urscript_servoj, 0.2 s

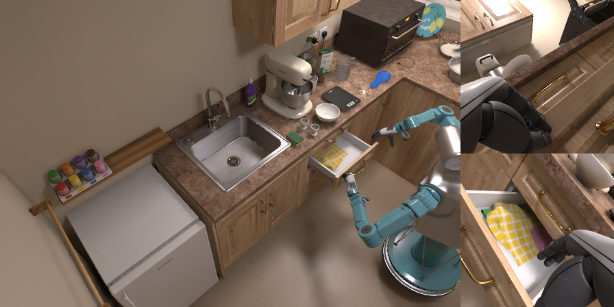R joints 109 38 -75 120 64 -84 59, 558 -86 840, -2 -1 -100, 93 37 -2, 96, tips 15 -12 123, 21 105 124, 4 106 125. L joints 46 65 -64 115 97 29 -42, 588 197 704, 70 -41 -58, -50 29 -81, 0, tips 15 -41 124, 21 -51 125, 4 -47 124. Torso joints 82. Base. Camera 4 1466 2399, 54 -38 -75, -63 -78 -6
servoj([1.9074, 0.6575, -1.3093, 2.0976, 1.1166, -1.4721, 1.0357]) # right
rq_move(0) # right
set_thumb([0.015, -0.012, 0.123]) # right
set_index([0.021, 0.105, 0.124]) # right
set_middle([0.004, 0.106, 0.125]) # right
servoj([0.8039, 1.1329, -1.1095, 2.0044, 1.6928, 0.5139, -0.7279]) # left
rq_move(255) # left
set_thumb([0.015, -0.041, 0.124]) # left
set_index([0.021, -0.051, 0.125]) # left
set_middle([0.004, -0.047, 0.124]) # left
set_torso([0.082])
set_base([0.000, 0.000, 0.0000])

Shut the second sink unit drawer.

servoj([1.9016, 0.6582, -1.3126, 2.0949, 1.1124, -1.4669, 1.0339]) # right
servoj([0.8564, 1.0730, -1.1227, 1.9318, 1.7362, 0.5083, -0.7600]) # left
rq_move(254) # left
set_thumb([0.015, -0.044, 0.123]) # left
set_index([0.021, -0.049, 0.124]) # left
set_middle([0.004, -0.049, 0.124]) # left
set_torso([0.084])
set_base([0.000, 0.000, 0.0001])
